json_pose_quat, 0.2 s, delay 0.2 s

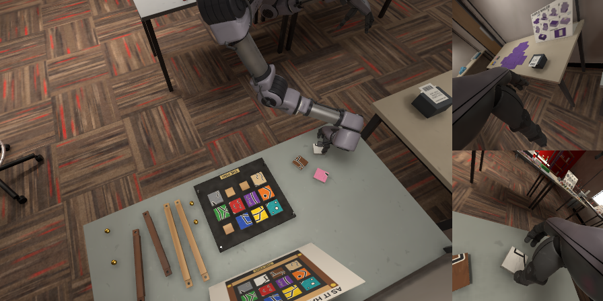R 444 -123 57, 0 -1 -100, -33 94 0, 62, tips 15 8 124, 24 85 125, 5 85 125, -11 40 66, -27 38 59. L 410 340 311, 0 0 -100, -98 -18 0, 96, tips 15 12 123, 26 -105 124, 5 -106 125, -16 -106 122, -40 -102 103. Base. Camera 304 -801 1031, -22 44 -87, 92 38 -5
{"right": {"position": [0.444, -0.123, 0.057], "rotation": [0.003, 0.168, -0.986, 0.002], "gripper": 0.062, "thumb": [0.015, 0.008, 0.124], "index": [0.024, 0.085, 0.125], "middle": [0.005, 0.085, 0.125], "ring": [-0.011, 0.040, 0.066], "little": [-0.027, 0.038, 0.059]}, "left": {"position": [0.410, 0.340, 0.311], "rotation": [0.001, 0.767, -0.642, 0.001], "gripper": 0.096, "thumb": [0.015, 0.012, 0.123], "index": [0.026, -0.105, 0.124], "middle": [0.005, -0.106, 0.125], "ring": [-0.016, -0.106, 0.122], "little": [-0.040, -0.102, 0.103]}, "base": [0.000, 0.000, 0.000]}

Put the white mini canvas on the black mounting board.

{"right": {"position": [0.443, -0.123, 0.054], "rotation": [0.001, 0.166, -0.986, 0.002], "ring": [-0.012, 0.040, 0.065]}}
